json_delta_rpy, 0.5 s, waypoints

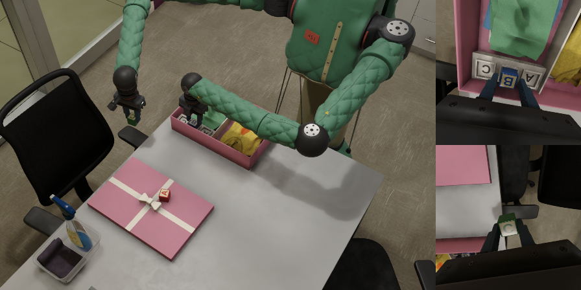R 765 -485 908, 0 0 -100, 17 -98 0, 35. L 598 -313 841, 0 0 -100, 0 100 0, 43. Base. Camera 1609 476 2324, -51 -34 -79, -56 83 1

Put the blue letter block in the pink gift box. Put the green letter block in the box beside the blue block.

{"right": {"position": {"x": -7.2, "y": 0.2, "z": 0.4}, "rotation": {"roll": 0.1, "pitch": 0.0, "yaw": -1.3}, "grip": 0.00}, "left": {"position": {"x": 30.4, "y": 21.1, "z": 54.4}, "rotation": {"roll": 0.1, "pitch": 0.0, "yaw": 10.3}, "grip": 0.44}, "base": {"forward": 0.1, "left": 0.0, "turn_left": 0.0}}
